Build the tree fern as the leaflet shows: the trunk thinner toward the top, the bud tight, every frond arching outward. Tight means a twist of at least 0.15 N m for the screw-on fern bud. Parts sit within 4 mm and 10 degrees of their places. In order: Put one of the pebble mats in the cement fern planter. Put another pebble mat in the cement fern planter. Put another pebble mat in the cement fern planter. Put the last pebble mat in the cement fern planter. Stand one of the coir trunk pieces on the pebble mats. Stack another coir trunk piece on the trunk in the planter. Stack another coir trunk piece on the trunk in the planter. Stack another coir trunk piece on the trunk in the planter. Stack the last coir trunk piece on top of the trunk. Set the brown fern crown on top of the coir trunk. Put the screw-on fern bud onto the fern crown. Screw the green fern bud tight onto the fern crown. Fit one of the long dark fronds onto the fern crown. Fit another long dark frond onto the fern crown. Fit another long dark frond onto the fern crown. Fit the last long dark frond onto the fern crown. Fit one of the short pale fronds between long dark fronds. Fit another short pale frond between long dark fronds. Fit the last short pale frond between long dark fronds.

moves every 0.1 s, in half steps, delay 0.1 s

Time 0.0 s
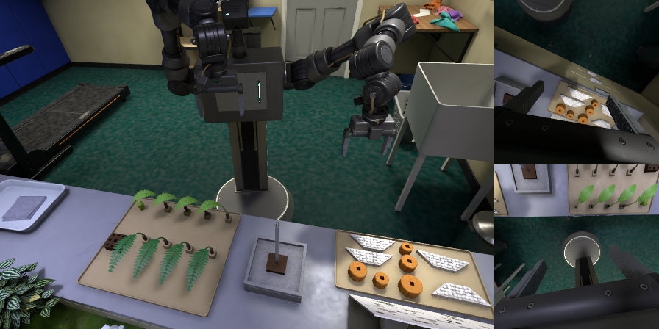C541 R469604434500600500400500502110e427531495 L578638420500600500600500498110e601562477

hold
R500496500 L500496500
R500486500e500486500 L500486500e500486500
R500472500e500472500 L500472500e500472500
R500458502e500458500 L500458502e500458500
R498450502e500454502 L498448502e498454502
R500444502e502452504 L498444502e498450502
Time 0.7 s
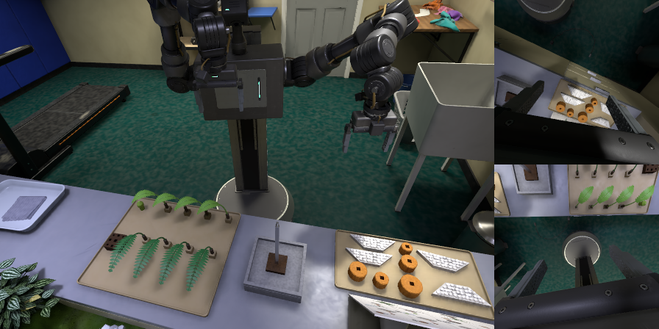C541 R469598434500600500400500502110e427525495 L578632420500600500600500498110e601555478

R500448500e502452502 L500448500e498452500
R500450500e500454500 L500450500e498452500
R500456500e500454498 L500456500e500454500
R500452500e500454500 L500452500e500452500
R498454500e500454500 L500452500e500454500
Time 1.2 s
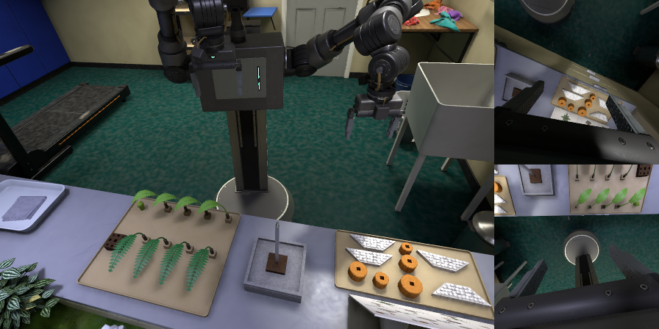C541 R469586434500600500400500502110e427513496 L577619420500600500600500498110e600543478

R498452500e500454500 L500452500e500454500
R500456500e500454500 L500456500e500456500
R500456500e500454500 L500456500e500456500
R500456500e500454500 L500454500e500454500
R500454500e500454500 L500454500e500454500
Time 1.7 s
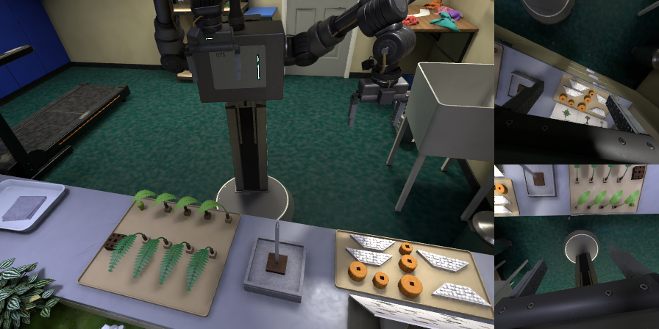C541 R469575434500600500400500502110e427502496 L578608420500600500600500498110e600532478

R500458500e500454498 L500458500e502456500
R500466500e498454496 L498466500e504460498
R500482500e498470496 L500482500e504474498
L500494500
hold
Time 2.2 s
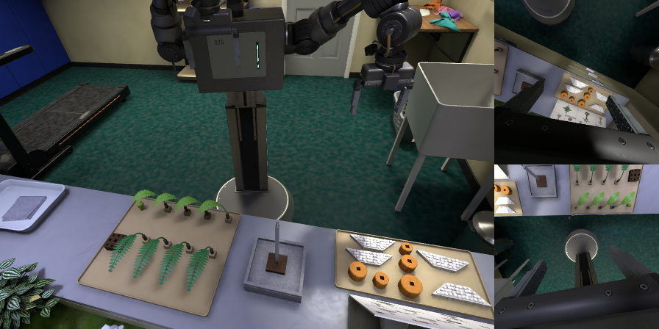C541 R469567434500600500400500502110e427494495 L578600420500600500600500498110e601524477

R500498500
hold
hold
B500500502
B500500508
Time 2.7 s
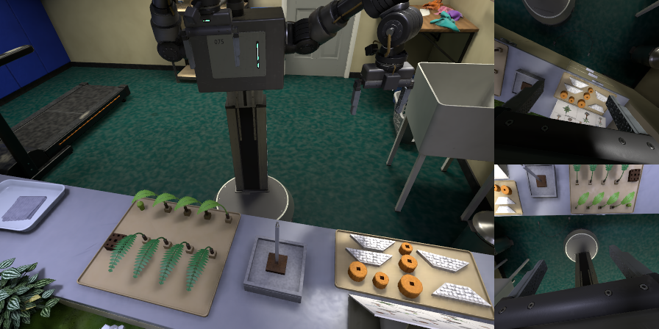C541 R469567434500600500400500502110e427494495 L578600420500600500600500498110e601524477

B500500518
B500500529
R504498502 L504500504 B500500539
B500500548
B500500555
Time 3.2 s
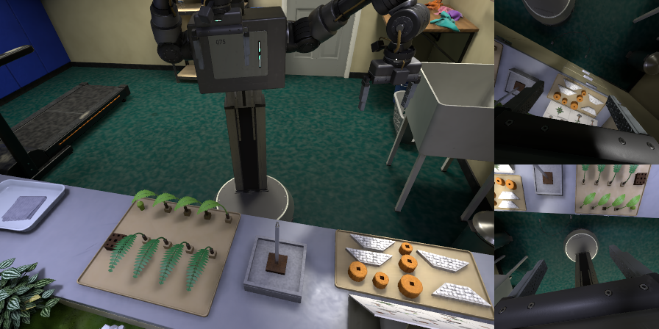C541 R479567433500600500400500493110e433494490 L589600430500600500600500507110e608524492

B500500562
L502498502 B500500569
R502500500 B500500574
B500500578
B500500581
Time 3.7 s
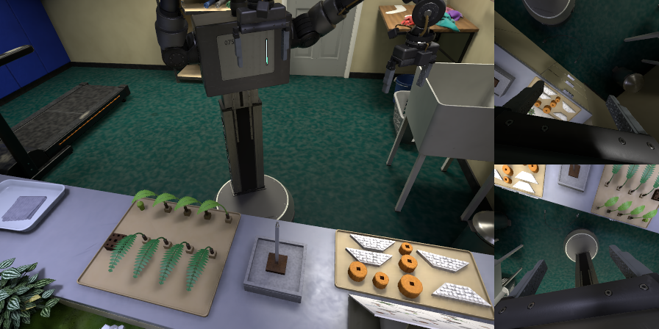C541 R507567436500600500405500469110e450494480 L614600460500600500595500531110e618524526

B500500583
B500500585
R497498501 B500500586
B500500583
B500500581
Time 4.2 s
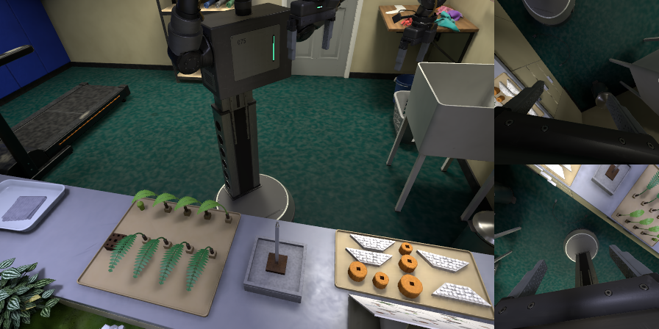C541 R536567448500600500417500445110e467494475 L633600499500600500583500555110e619524560

B500500577
B500500572
B500500565
B500500558
L498500497 B500500550
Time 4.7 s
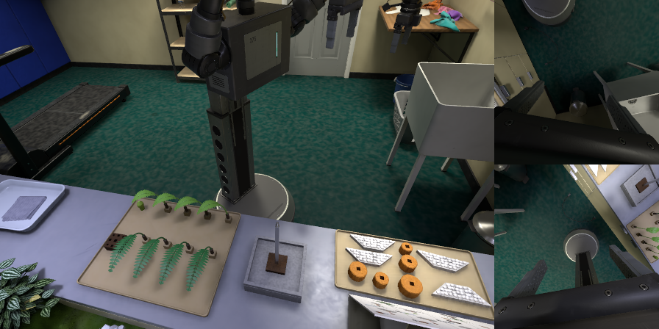C541 R563567469500600500436500423110e490494474 L640600546500600500564500577110e609524602

B500500542
R498500497 B500500533
L501498497 B500500523
L500498496 B500500512
R498500497 B503500504
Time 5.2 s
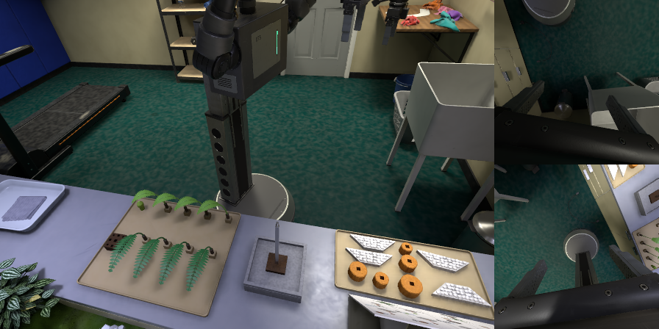C541 R571567480500600500446500416110e497494476 L639600566500600500554500584110e602524615

B512500500
B526500499
B540500499
B552500499
B560500499
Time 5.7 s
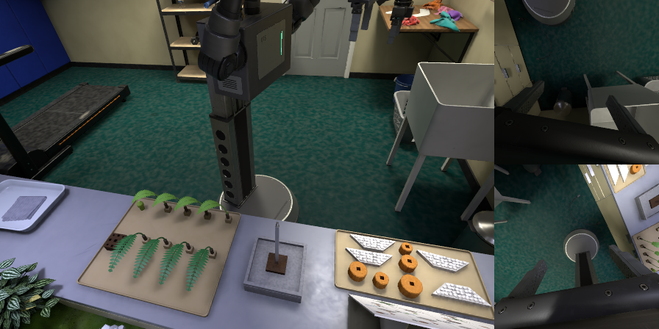C541 R578566475501600500447500415110e505494471 L646599561501600500554500584110e610524610

R504502495 B563500500
B561500500
L496498500 B556500499
B548500499
B535500500
